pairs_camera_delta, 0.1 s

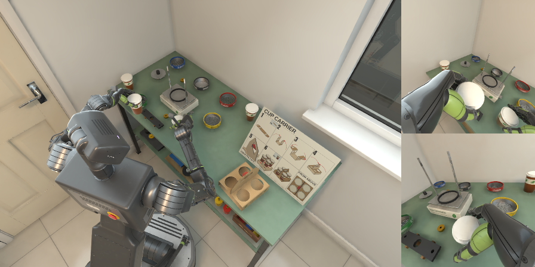R -125 -68 1514, -51 3 86, 68 -61 42, 96, tips 15 -12 123, 21 104 125, 4 106 125, -12 107 122, -28 103 103. L -340 -171 1384, 70 28 66, 23 79 -57, 60, tips 15 -9 124, 21 -85 125, 4 -84 125, -13 -79 121, -27 -81 109. Base. Camera 1266, -3 -59 -81

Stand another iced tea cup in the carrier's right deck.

R: position x=+0 y=+0 z=+0 thumb thumb_x=+0 thumb_y=+7 thumb_z=+0 index index_x=+0 index_y=-4 index_z=+0 middle middle_x=+0 middle_y=-5 middle_z=+0 ring ring_x=+0 ring_y=-4 ring_z=+0 little little_x=+0 little_y=-3 little_z=+2 | L: position x=+0 y=+0 z=+0 rotation rx=+0.0 ry=-0.1 rz=+0.0 grip=-15 thumb thumb_x=+2 thumb_y=-21 thumb_z=-2 index index_x=+1 index_y=+14 index_z=+0 middle middle_x=+0 middle_y=+5 middle_z=-1 ring ring_x=+0 ring_y=+2 ring_z=+0 little little_x=+0 little_y=-1 little_z=+0 | base forward=+0 left=+0 turn_left=+0.0
